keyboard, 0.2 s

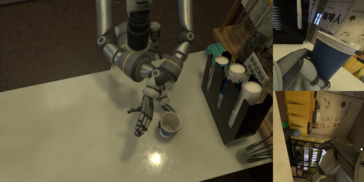R 7 856 255, -76 49 -43, 34 -27 -90, 81, tips 13 -15 101, 18 94 101, 3 95 103, -11 95 99, -24 91 84. L 176 1089 300, -24 39 -89, -96 5 28, 69, tips 13 3 104, 18 -79 105, 3 -78 105, -11 -76 102, -23 -72 92. Camera 1156, 2 91 41, 100 -2 0

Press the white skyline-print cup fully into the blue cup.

R> a2 r1 L> f1 x16
